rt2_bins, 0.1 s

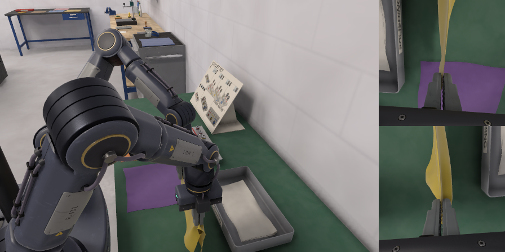R 422 -119 1015, 0 0 -100, 100 -3 0, 2. L 429 71 1015, 0 0 -100, -100 4 0, 3. Base. Camera 261 -570 1596, 25 82 -51, 96 -29 0

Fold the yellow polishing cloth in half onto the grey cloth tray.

0 135 132 129 128 128 128 255 136 132 128 127 129 129 241 128 128 128
